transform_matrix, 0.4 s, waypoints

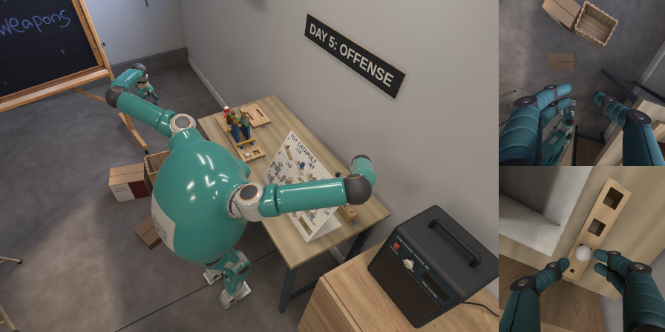R 512 -332 98, 0 0 -100, 94 33 0, 35, tips 0 -27 146, 12 25 147, -12 26 147. L 90 741 166, 0 0 -100, 99 12 0, 32, tips 0 25 146, 12 -24 147, -12 -24 147. Base. Camera -315 -673 1204, 41 52 -75, 78 -62 -1
right matrix: -0.334 0.943 -0.001 0.512 0.943 0.334 -0.003 -0.332 -0.002 -0.002 -1.000 0.098; gripper: 0.035; thumb: 0.000 -0.027 0.146; index: 0.012 0.025 0.147; middle: -0.012 0.026 0.147
left matrix: -0.117 0.993 -0.002 0.090 0.993 0.117 -0.005 0.741 -0.005 -0.003 -1.000 0.166; gripper: 0.032; thumb: 0.000 0.025 0.146; index: 0.012 -0.024 0.147; middle: -0.012 -0.024 0.147
base: 0.000 0.000 0.000

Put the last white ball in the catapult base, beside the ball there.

right matrix: -0.342 0.940 0.005 0.512 0.940 0.342 0.003 -0.331 0.001 0.005 -1.000 0.070; gripper: 0.037; thumb: 0.000 -0.028 0.146; index: 0.012 0.026 0.147; middle: -0.012 0.027 0.147
left matrix: -0.117 0.993 -0.002 0.090 0.993 0.117 -0.005 0.741 -0.005 -0.002 -1.000 0.166; gripper: 0.031; index: 0.012 -0.023 0.147
